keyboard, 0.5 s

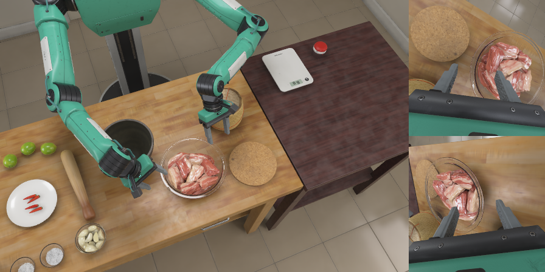R -137 1143 428, 48 87 8, -72 44 -53, 69. L 81 1140 597, 18 88 -44, -79 -14 -60, 68. Camera 1334, 2 89 46, 100 -3 0

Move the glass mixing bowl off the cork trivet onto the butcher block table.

R> a1 r7 L> a1 r7 w1
